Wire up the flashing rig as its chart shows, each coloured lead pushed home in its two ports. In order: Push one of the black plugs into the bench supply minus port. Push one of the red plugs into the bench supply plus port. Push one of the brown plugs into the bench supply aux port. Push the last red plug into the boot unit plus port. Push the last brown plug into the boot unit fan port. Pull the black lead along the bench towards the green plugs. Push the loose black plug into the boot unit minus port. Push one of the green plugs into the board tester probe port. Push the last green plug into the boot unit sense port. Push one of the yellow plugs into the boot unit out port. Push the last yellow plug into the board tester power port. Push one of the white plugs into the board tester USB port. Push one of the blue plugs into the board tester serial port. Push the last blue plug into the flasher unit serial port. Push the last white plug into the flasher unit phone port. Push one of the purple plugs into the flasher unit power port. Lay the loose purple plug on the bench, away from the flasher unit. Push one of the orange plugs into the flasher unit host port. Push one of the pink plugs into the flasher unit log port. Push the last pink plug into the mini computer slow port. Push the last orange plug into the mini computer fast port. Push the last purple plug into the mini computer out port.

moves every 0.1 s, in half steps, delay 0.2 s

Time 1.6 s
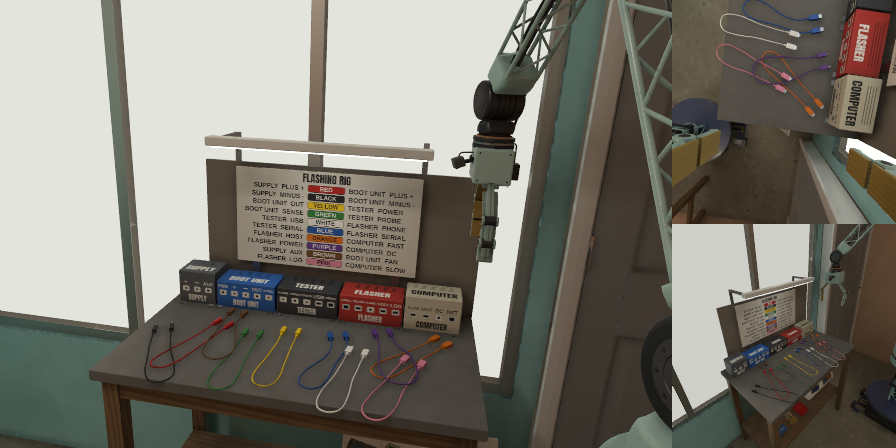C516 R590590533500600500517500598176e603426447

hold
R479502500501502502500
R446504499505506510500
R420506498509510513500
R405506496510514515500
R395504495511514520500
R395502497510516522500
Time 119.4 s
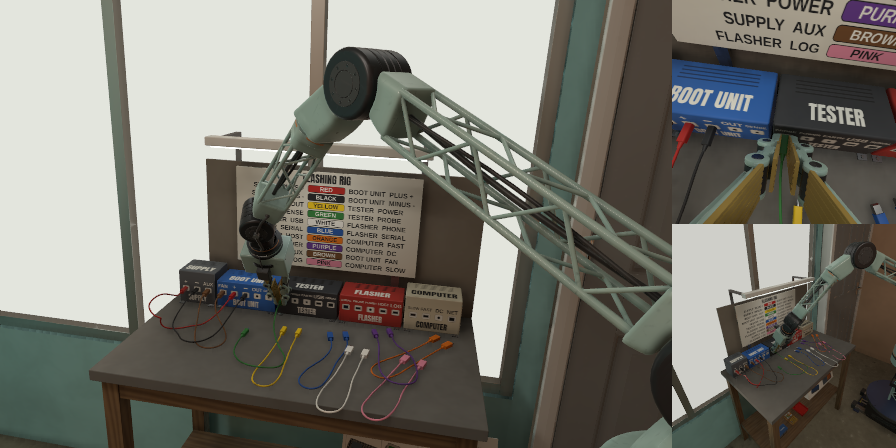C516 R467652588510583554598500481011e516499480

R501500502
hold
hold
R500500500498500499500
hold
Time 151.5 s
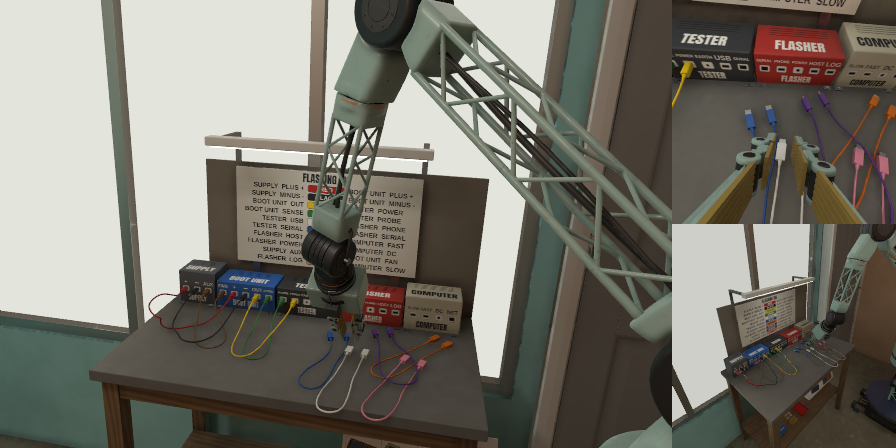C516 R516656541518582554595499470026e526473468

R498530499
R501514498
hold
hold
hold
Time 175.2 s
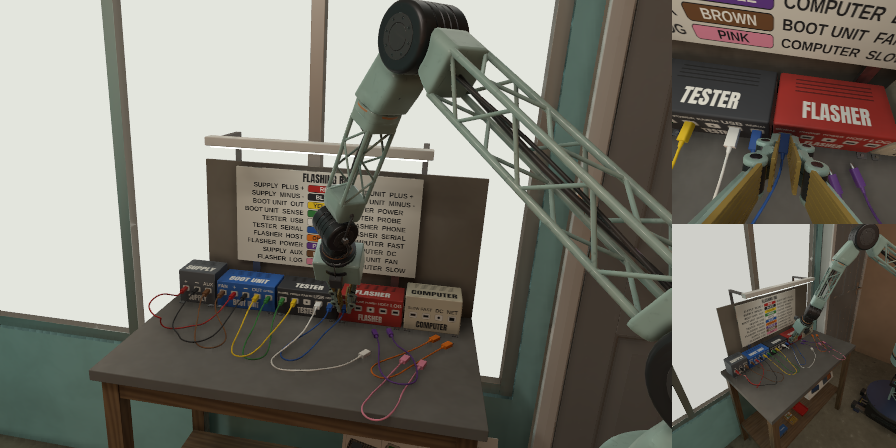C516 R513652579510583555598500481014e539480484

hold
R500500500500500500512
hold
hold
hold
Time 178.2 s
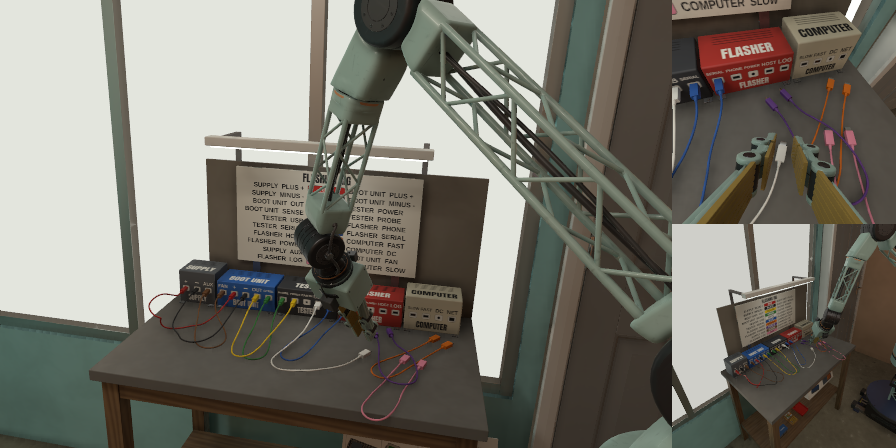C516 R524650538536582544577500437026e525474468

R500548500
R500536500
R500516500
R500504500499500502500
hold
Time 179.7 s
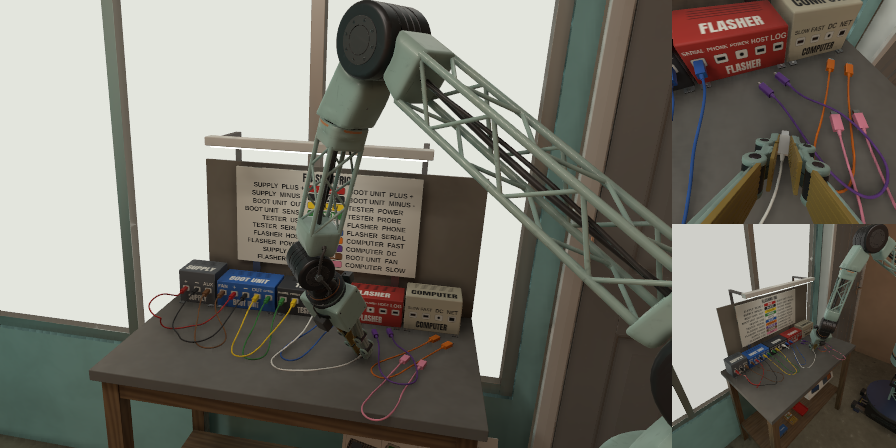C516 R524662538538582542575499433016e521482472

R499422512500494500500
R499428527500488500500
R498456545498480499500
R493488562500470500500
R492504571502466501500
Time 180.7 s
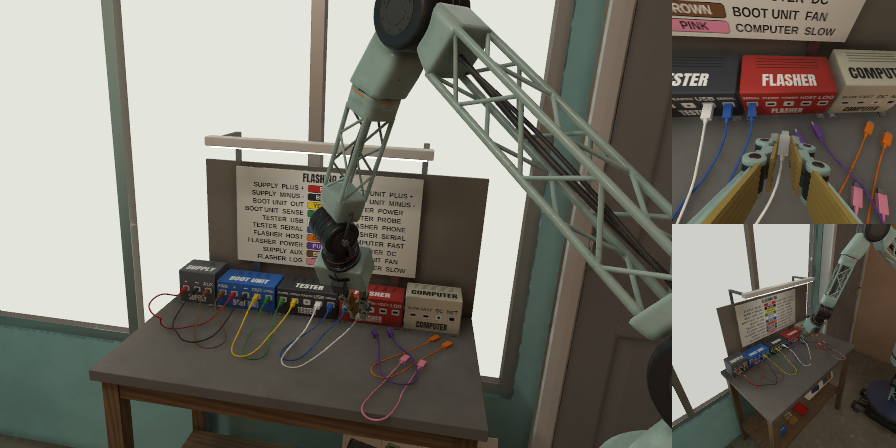C516 R521647565518583553596498472016e538471476

R499522548503484503500
R501522532503492503500
R500514515
hold
R501502498
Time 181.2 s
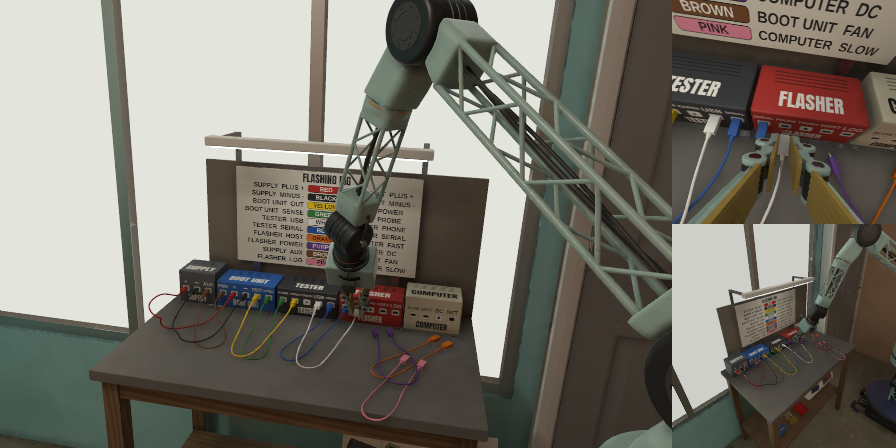C516 R522651574511582556598500482016e542476483

hold
hold
R501500504
R502500507
R502500509
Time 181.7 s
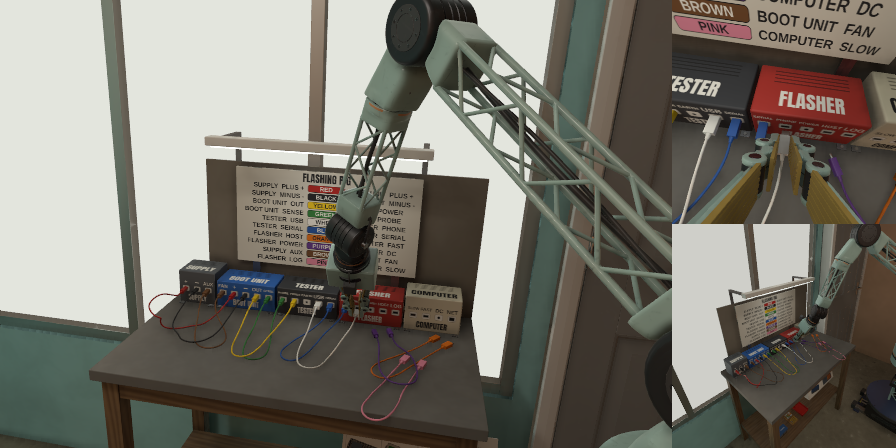C516 R522651574511582556598500482016e542476483

R500500508499498502500
R500500508
R502500509
R503500511
R503500518
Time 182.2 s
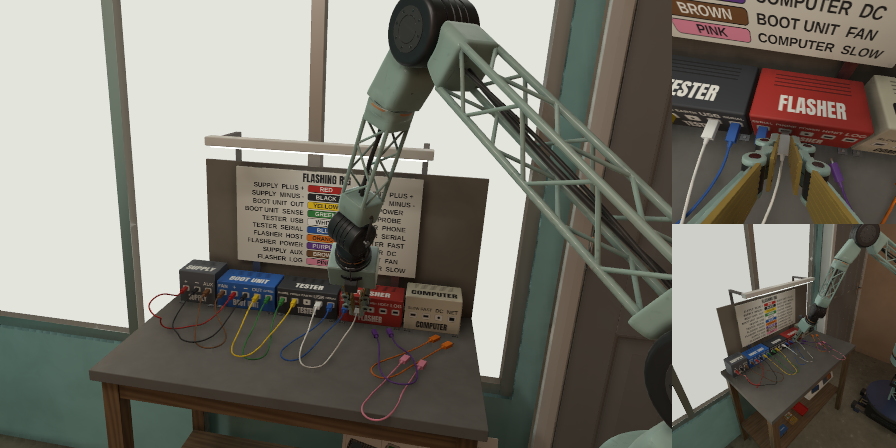C516 R522652576509583555598500483016e543476484

R504500522
R504500524
R503500518
hold
R502500507
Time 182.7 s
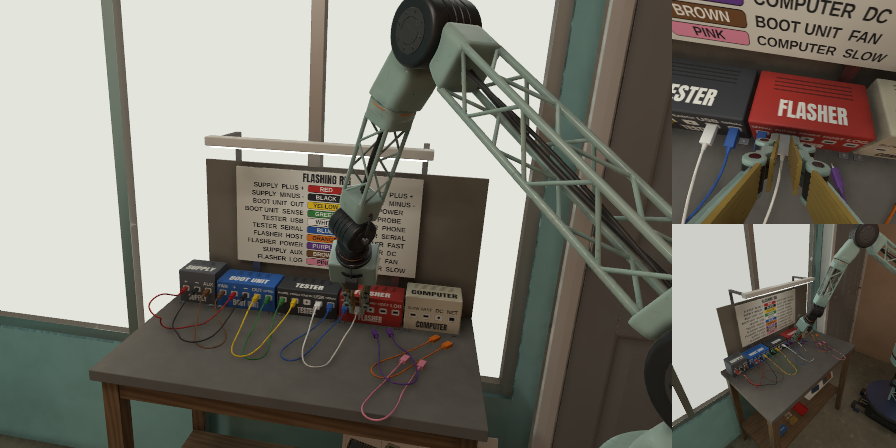C516 R522652578509584554598500483016e544477485

R501500502
R502500501
hold
hold
R500500500500500500500
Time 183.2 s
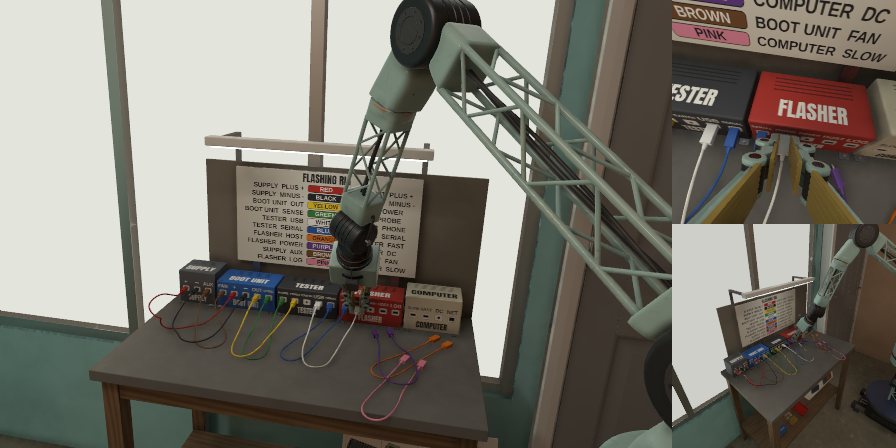C516 R522652578509583556599501483016e544477485

hold
hold
hold
hold
hold
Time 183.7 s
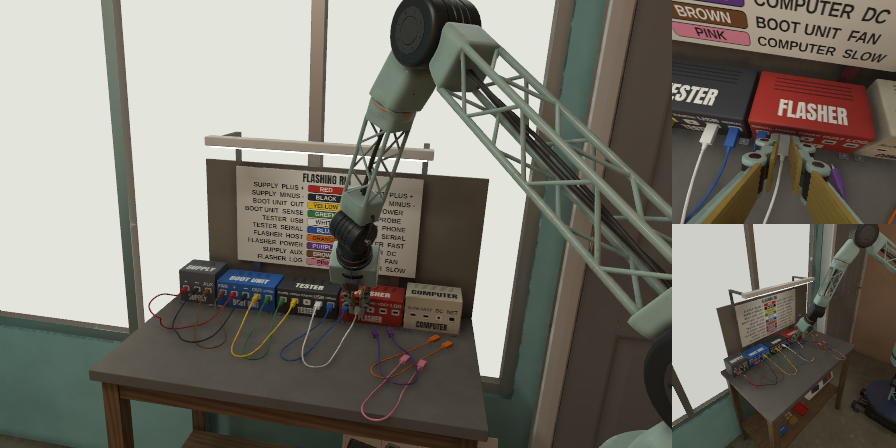C516 R522651578510583554598500483016e544477485

hold
R500500500498500499510
R500502500501500502507
hold
hold
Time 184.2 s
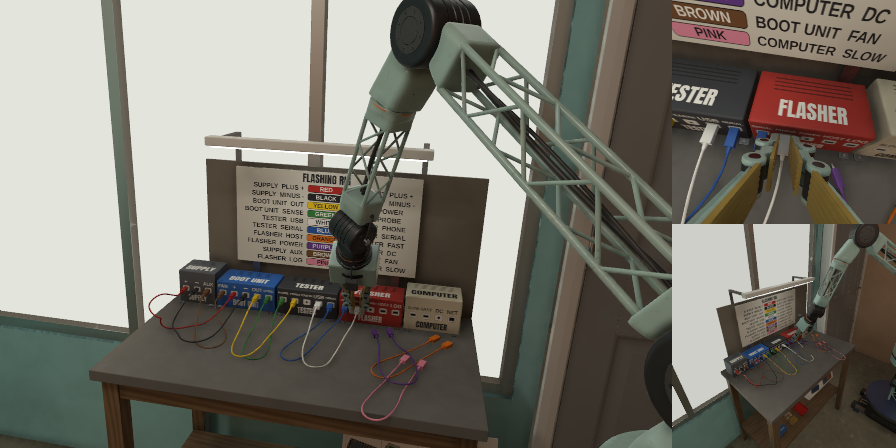C516 R522652578509583555599501483026e544477485

R500498500
R504484495501498498500
R510460488501496496500
R518458480501490498500
R526480474500482500500
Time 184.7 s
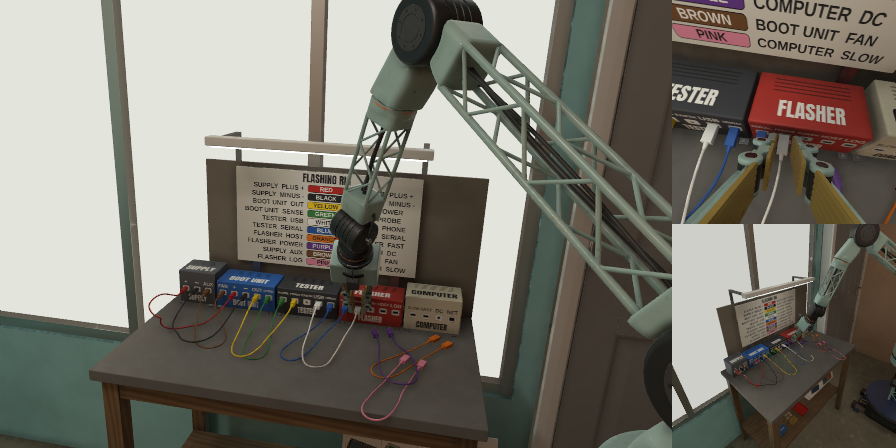C516 R523648577509582556599500485023e545474483

R531502471500478500500
R532506470500478500500
R532506470500478500500
R534508470498478499500
R529506473498478501500
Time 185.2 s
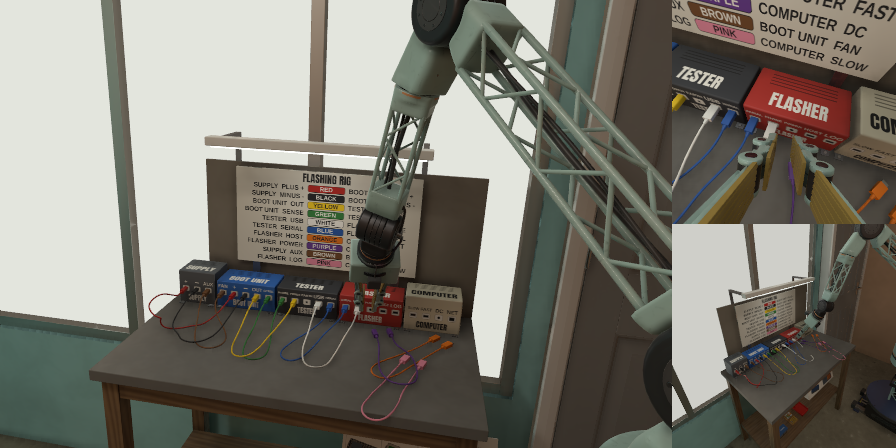C516 R531646569498582558600500504023e554467482

R523504477498482501500
R514504487
R505504497498498499500
hold
hold
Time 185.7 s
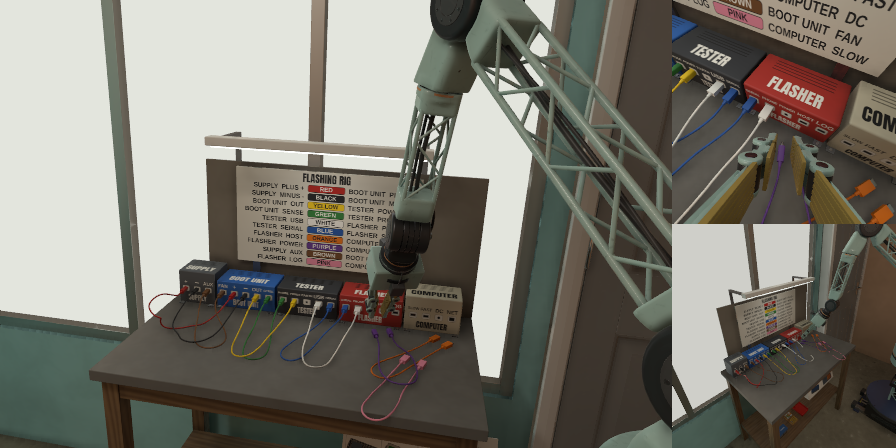C516 R536647564491582556599500517023e560465484

R498522499
R499546498500498500500
R498558499
R501552498
R501542498
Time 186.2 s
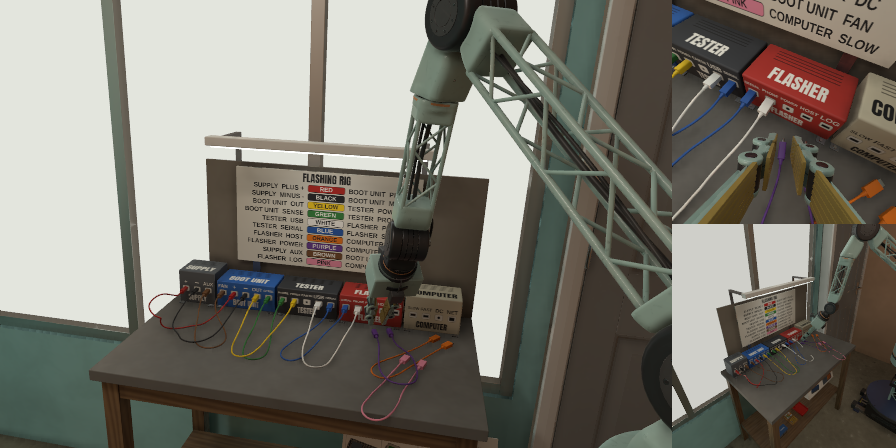C516 R536655564490582556598500517023e558472489

R501532498
R500514500
R500506500
hold
hold
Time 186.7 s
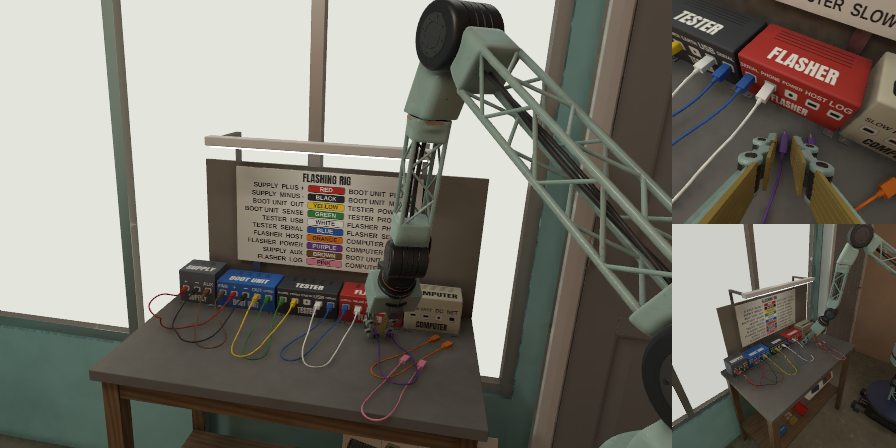C516 R536662564490582556598500517023e556478493

R500502500500500500490
R500502500500500500490
R500502500500500500490
R500500500500500500486
hold
hold
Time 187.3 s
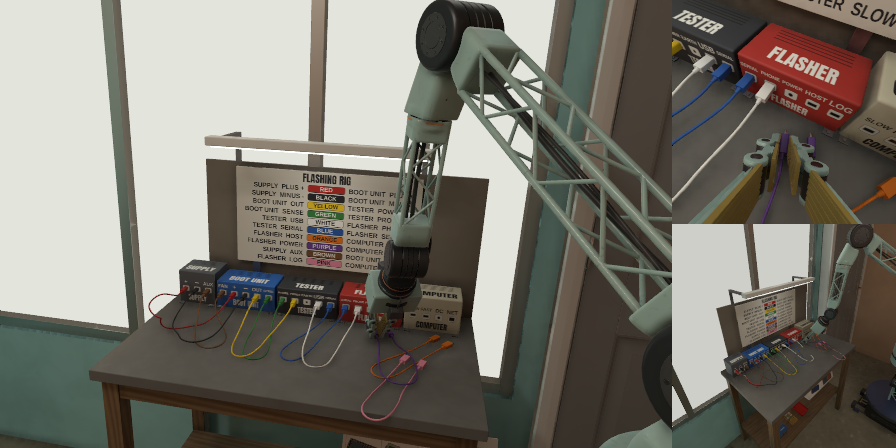C516 R536662564490582556598500518013e556478493

R500496500
R500472500
R500446500
R498426501498504499500
R495426505498508499500
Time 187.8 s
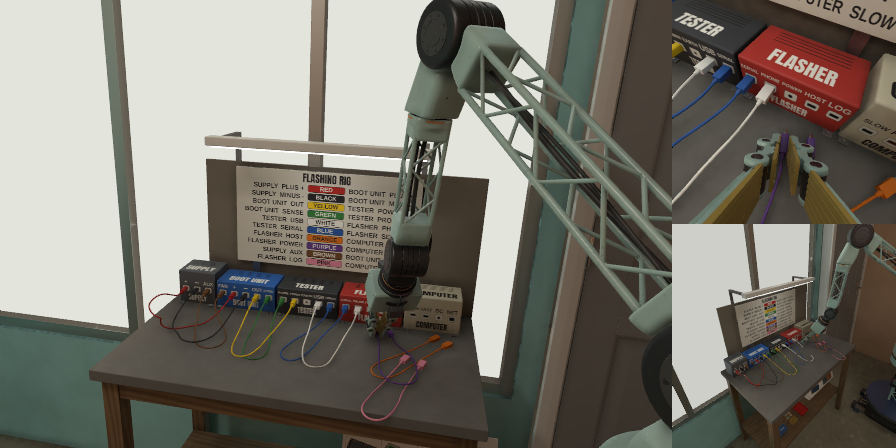C516 R536658564490582556598500518012e558473489

R489452509500518500500
R484482512501526498500
R480502513501530498500
R480504511501532498500
R483514516502528499500
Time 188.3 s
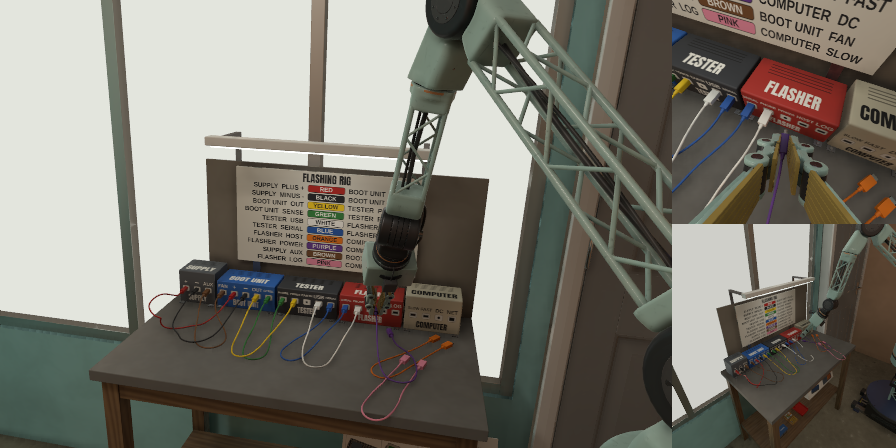C516 R533646566498583556600501503012e554466481

R486524519501524498500
R494526521502514499500
R501524519
R502514513502500501500
R501506504
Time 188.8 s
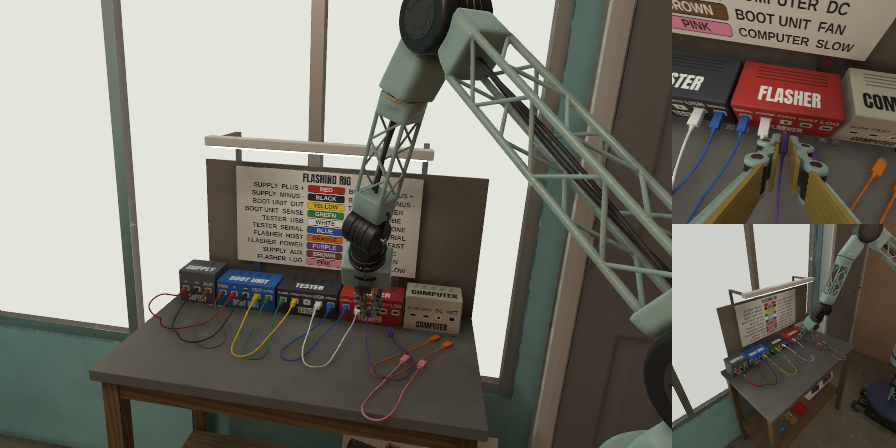C516 R530651571511583556598499482012e546473484

hold
hold
R501500504
R502500509
R502500509
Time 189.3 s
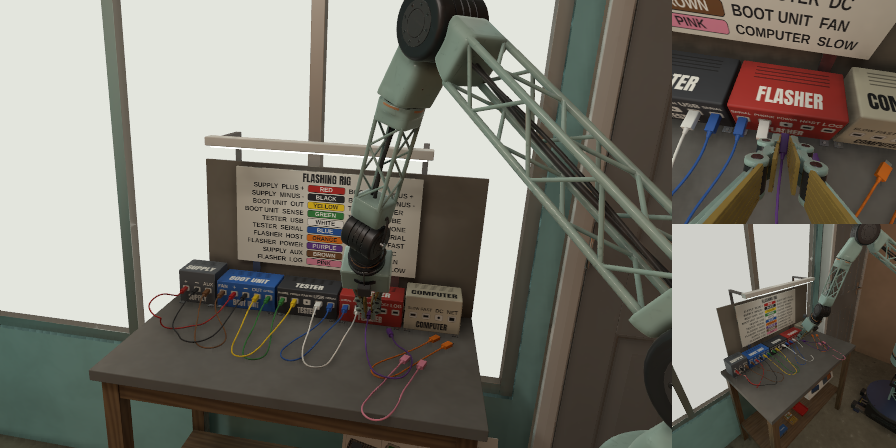C516 R530652572510582556598500482012e546474484

R500500506
R500500508
R502500509
R502498513
R503500518
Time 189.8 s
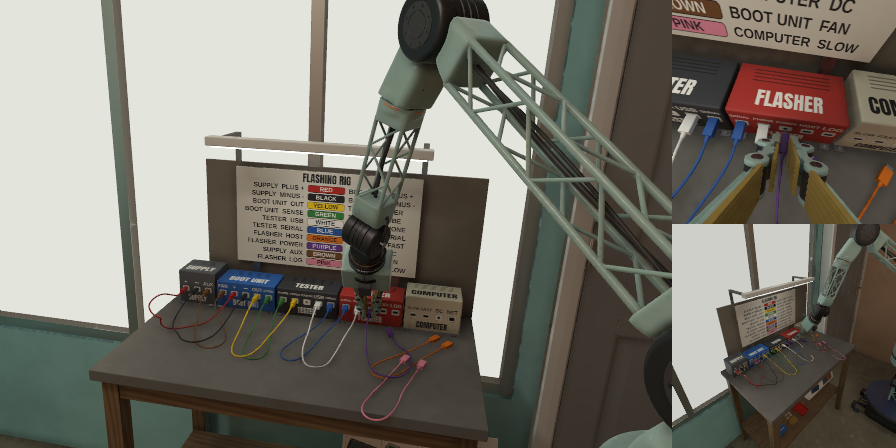C516 R530652574510582556598500482012e547475485

R504500522
R505500524
R504500522
hold
R502500509
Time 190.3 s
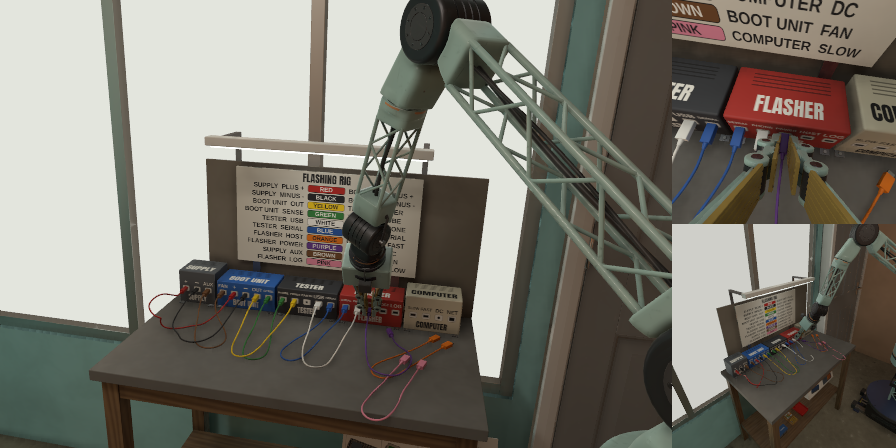C516 R531652576510583554598500483012e549475486

R501500502
R501500502
hold
hold
R500500500500500500500
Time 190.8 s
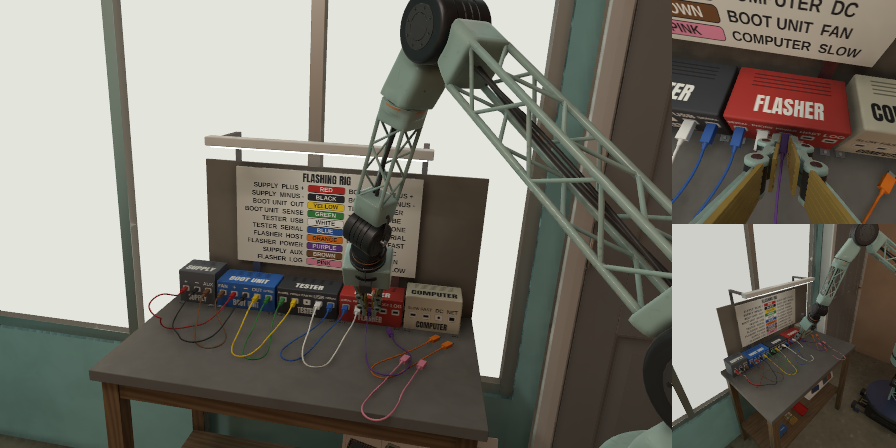C516 R531652576510583555598500483012e548475486

hold
hold
hold
R500500500500500500510
hold
hold
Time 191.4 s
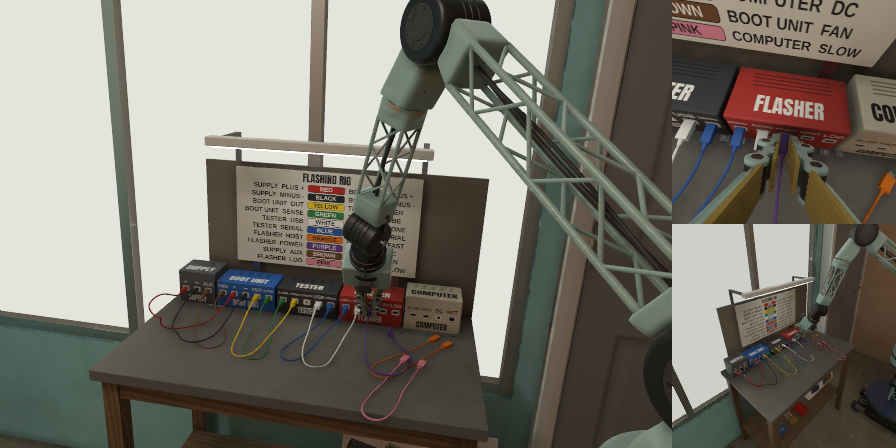C516 R531652576510583555598500483012e548475486

hold
R502490499
R508464494502496501500
R518450487502490501500
R528468481500484500500
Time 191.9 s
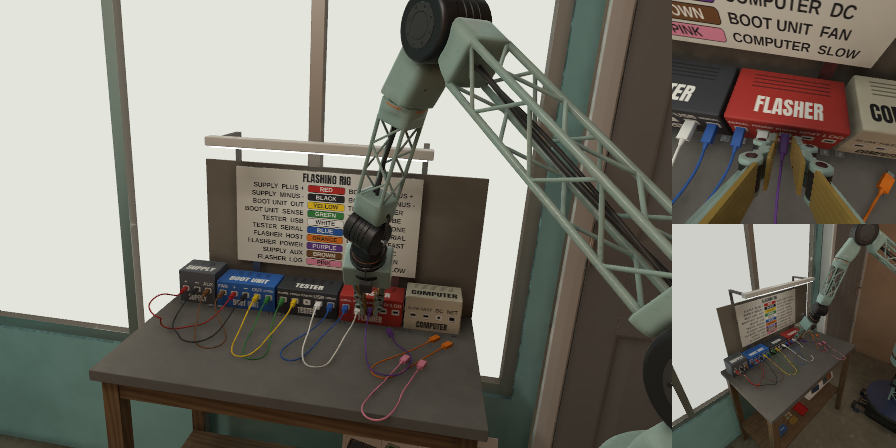C516 R531649576509582556599500484022e550472485

R535492479498478499500
R538500477498476499500
R538498476500476500500
R536502477500478500500
R533504480498480499500
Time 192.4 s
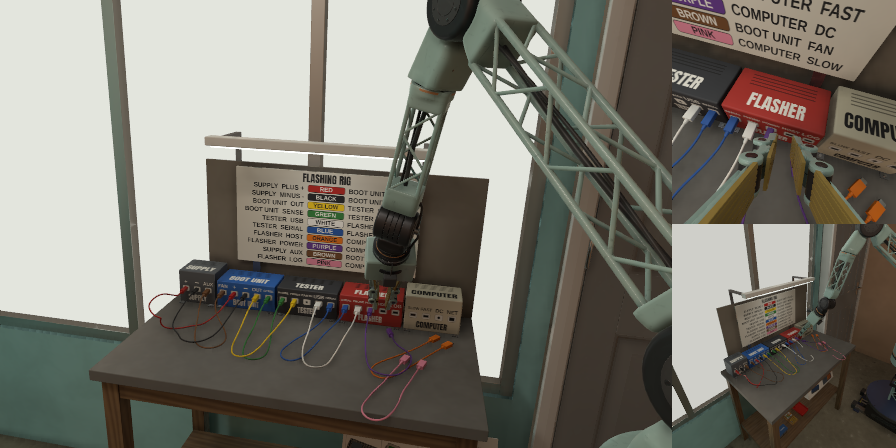C516 R540644570498582557600500504022e561464483

R528502483498482499500
R518502488499488502500
hold
hold
R499500502498500499500
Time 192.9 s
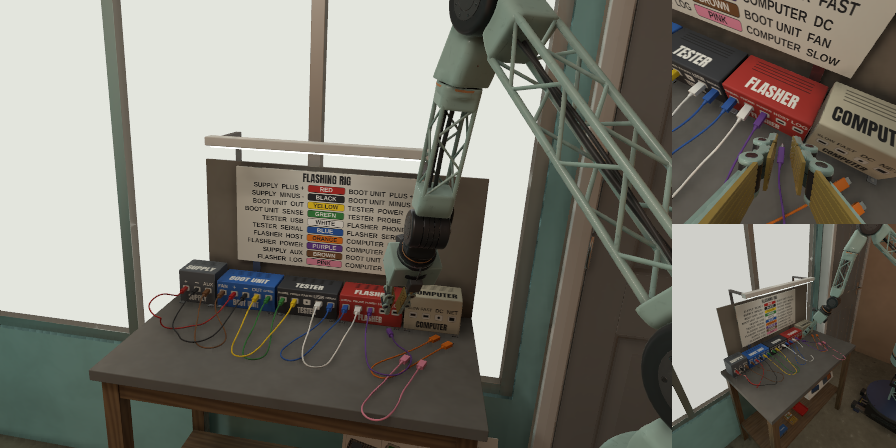C516 R546645566490582557599500517022e568463485

hold
hold
R500526500
R500554500500498500500
R500568500500496500500
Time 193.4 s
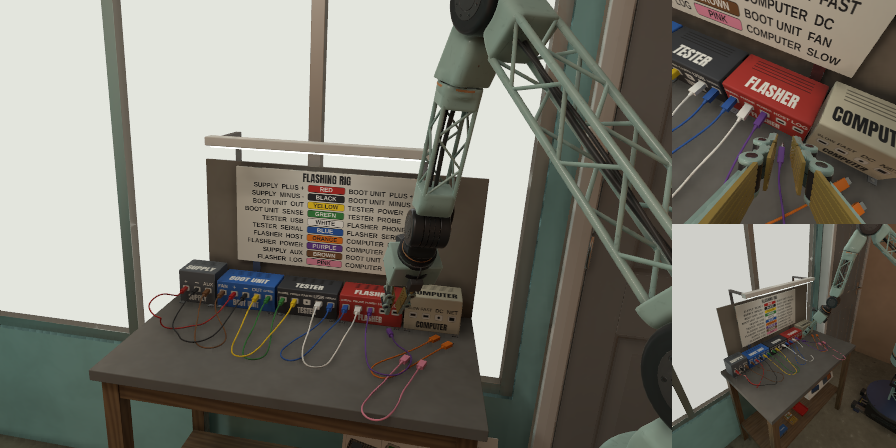C516 R546648566490582556598500517022e568464487

R501562498
R501550498
R500536500
R501516498
hold
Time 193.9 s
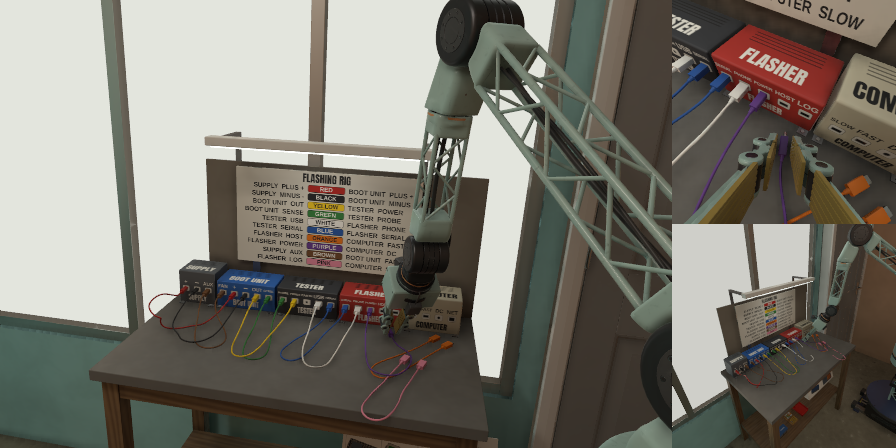C516 R547662566489582556598500519022e565477496

hold
hold
R500502500500500500478
hold
hold
hold
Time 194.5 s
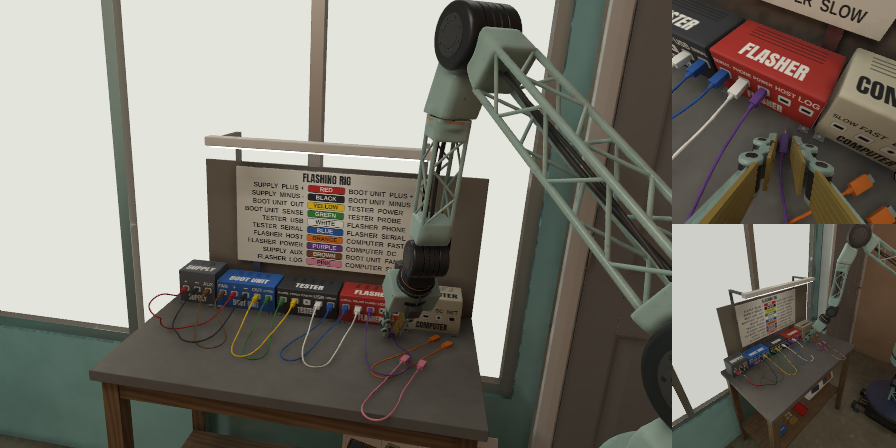C516 R547662566489582556598500519017e565477496

hold
hold
R500494500
R499470498
R498442493
R501418488
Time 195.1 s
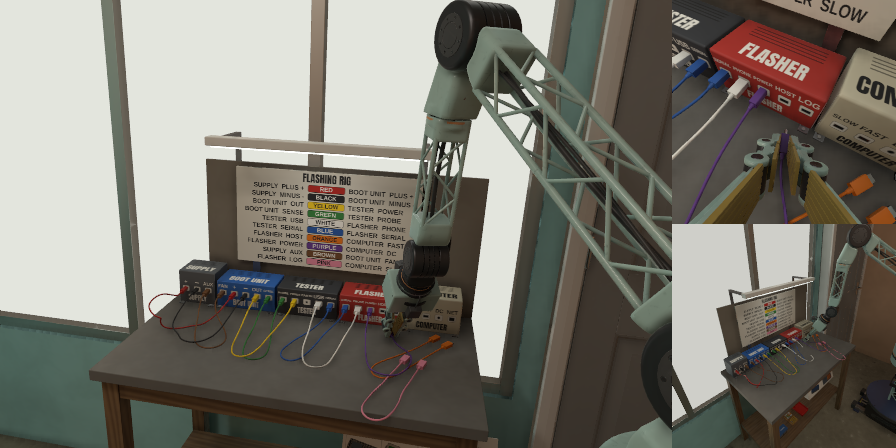C516 R546660566489582556598500519012e565475495

R507412483498504499500
R527434470498516499500
R546464457501528498500
R557488454501534498500
R560498451501536498500
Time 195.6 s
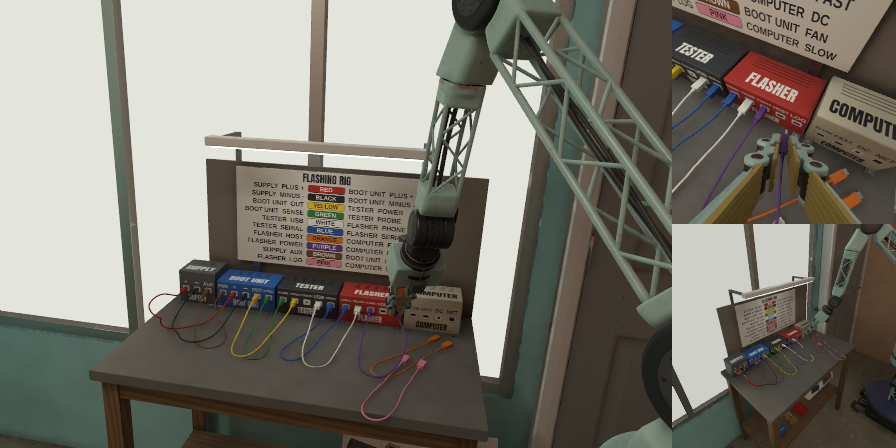C516 R551641559494582557600501509012e569458481

R562504451499536496500
R560506451497536495500
R560504451497538495500
R560506451499538496500
R560510449499536496500
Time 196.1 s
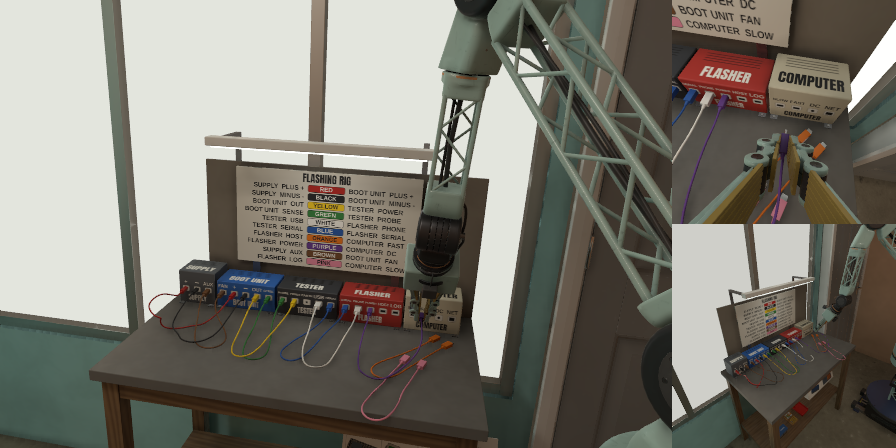C516 R566641546510582556598502480012e567456478

R560518444499534496500
R546540442499526496500
R529564444497516495500
R515574454499508498500
R508566465
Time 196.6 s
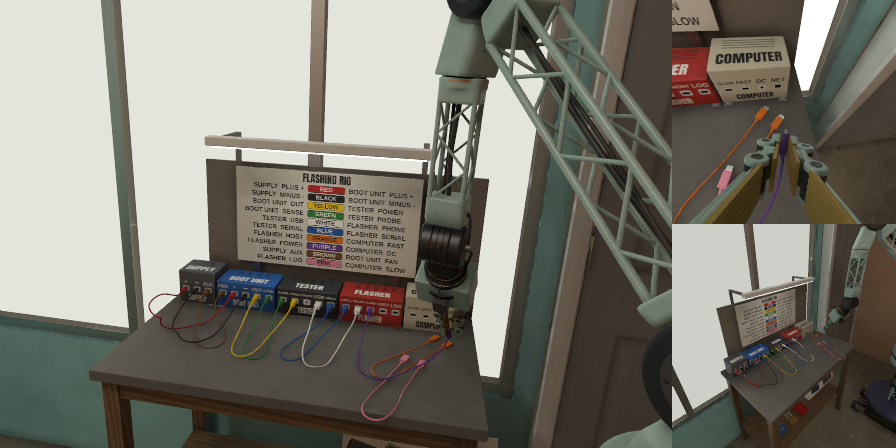C516 R580647532525582551589501454012e561462481

R504552480
R502536492
R501518498
R500506500
hold
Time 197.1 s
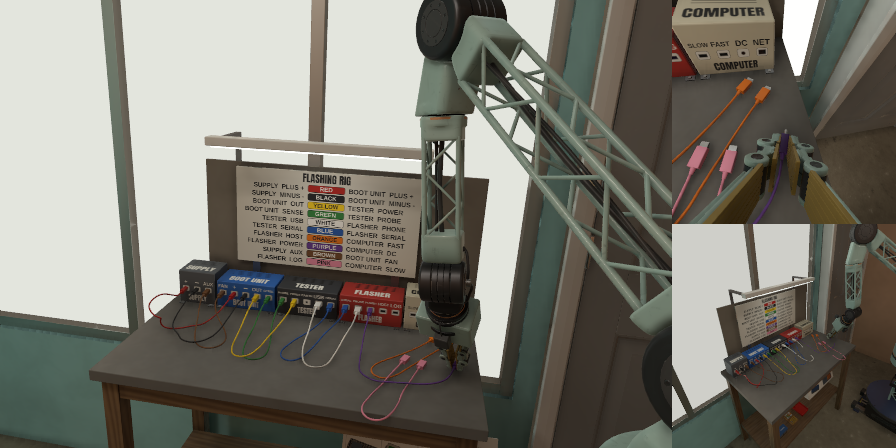C516 R581662525527582550588500452012e555475490

hold
R500500500500500500514
hold
hold
hold
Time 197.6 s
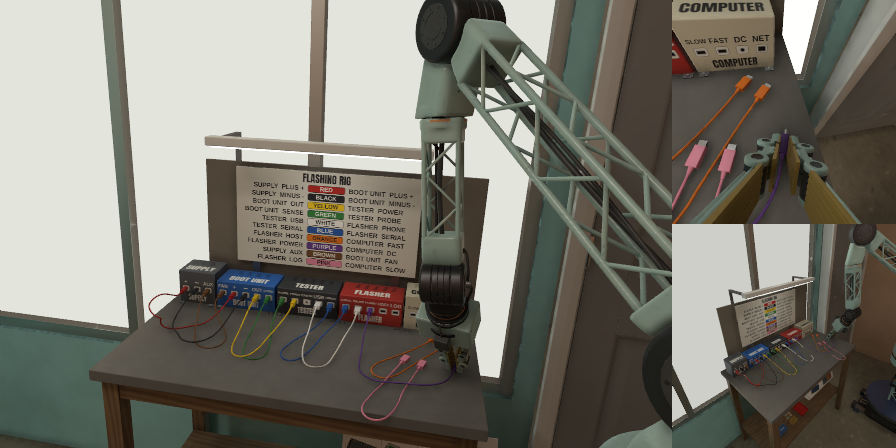C516 R581662526527582550588500452013e555474490

hold
hold
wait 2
R500470500
R499440502
R501422504498502499500
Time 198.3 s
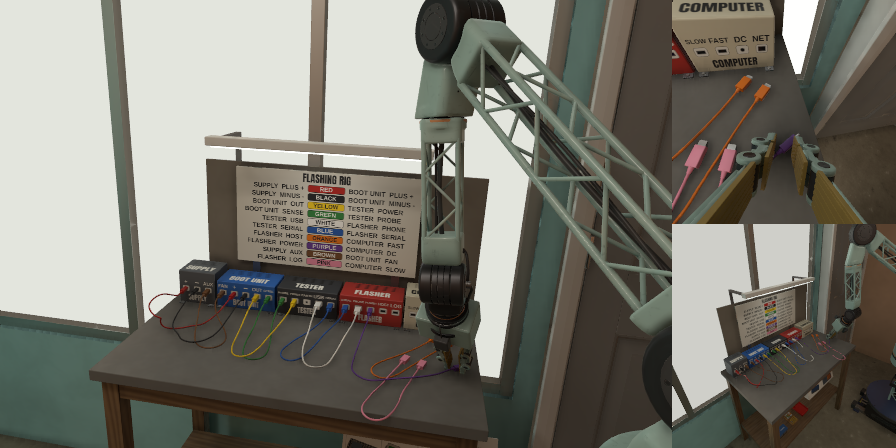C516 R581661526527582550588500452026e556472488

R496424520498504499500
R490448549500514500500
R482480576501522498500
R478502591499524498500
R480502590501524498500
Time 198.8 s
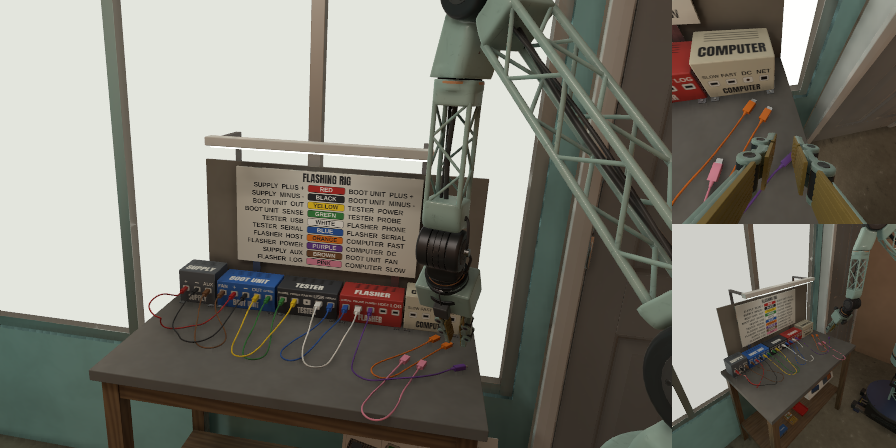C516 R580644533530582548584501446026e562458478

R481498588502524499500
R480502584504520499500
R485500568504516501500
R490500551504512501500
R496500528
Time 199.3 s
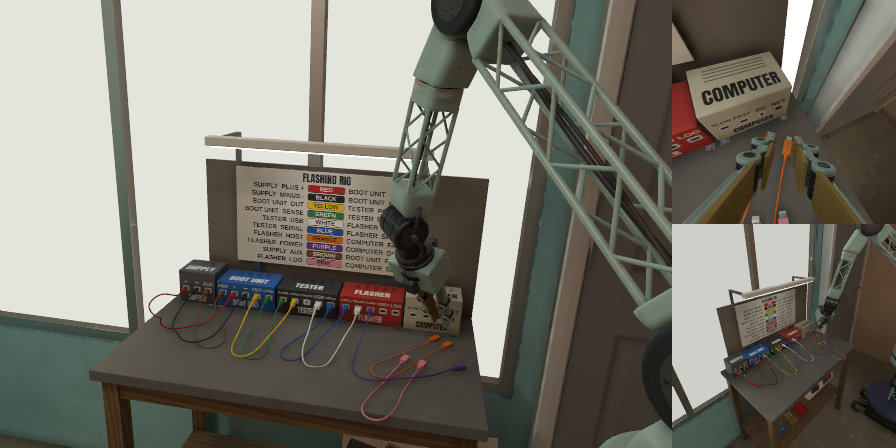C516 R574644556541582539570499429026e560466484

R499500510
hold
hold
R499528502500502500500
R499554502500504500500
